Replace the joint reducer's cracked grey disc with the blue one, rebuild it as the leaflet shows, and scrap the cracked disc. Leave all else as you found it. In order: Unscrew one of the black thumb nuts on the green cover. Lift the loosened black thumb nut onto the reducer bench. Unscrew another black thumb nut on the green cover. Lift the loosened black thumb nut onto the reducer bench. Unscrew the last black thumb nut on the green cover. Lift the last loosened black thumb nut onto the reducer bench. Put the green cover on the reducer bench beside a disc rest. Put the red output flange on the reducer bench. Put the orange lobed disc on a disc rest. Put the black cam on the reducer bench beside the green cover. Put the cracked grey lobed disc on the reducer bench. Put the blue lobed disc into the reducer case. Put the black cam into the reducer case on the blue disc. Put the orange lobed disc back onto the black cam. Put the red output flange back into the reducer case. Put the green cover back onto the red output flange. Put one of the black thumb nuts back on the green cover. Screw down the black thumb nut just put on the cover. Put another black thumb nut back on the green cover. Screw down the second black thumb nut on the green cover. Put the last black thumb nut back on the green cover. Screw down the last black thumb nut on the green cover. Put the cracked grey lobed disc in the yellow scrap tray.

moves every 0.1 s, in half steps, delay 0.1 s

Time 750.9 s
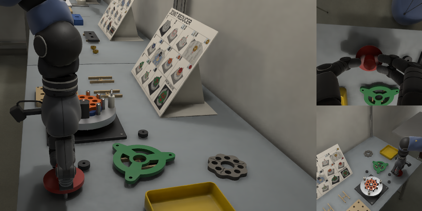C525 R458602387501600501469500595037t500469659i515529660m485529660e365483335

hold
Rt500503500i500495500m500495500
Ri500496500m500495500
Rt500503500i500496501
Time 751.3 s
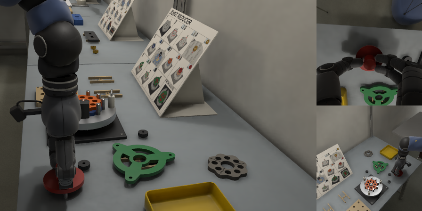C525 R458602387501600501469500595026t500474659i515523660m485523660e365483335

Rt500503499i500496500m500495500
Rt500499499i500495500m500495500
Rt500498500i500499500
Rt500502499i500499499m500499499
